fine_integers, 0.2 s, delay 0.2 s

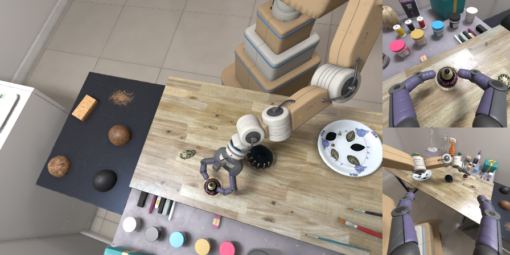R 297 68 361, 24 82 -52, 96 -27 2, 126, tips 0 -74 146, 0 74 147. L 636 472 57, 71 22 -67, 29 -96 0, 40, tips 0 29 131, 0 -27 131. Camera 619 589 839, -2 -38 -92, -87 47 -17
29683,6800,36078,-18413,-14177,-10583,12610,0,-7437,14612,0,7361,14675,63598,47221,5680,-27307,-4091,-12208,3992,0,2916,13051,0,-2735,13071

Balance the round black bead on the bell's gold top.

29680,6800,36078,-18415,-14166,-10590,12610,0,-7436,14613,0,7361,14675,62257,47646,8850,-27310,-4092,-12202,4572,0,3155,13015,0,-3104,13052
